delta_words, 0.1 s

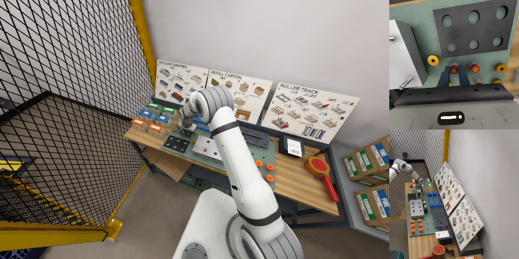R -47 748 536, 0 100 -1, -92 0 40, 18. Base. Camera 1573, 0 79 62, 100 0 0

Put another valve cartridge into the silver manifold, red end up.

R up 10 close 18 B500500500
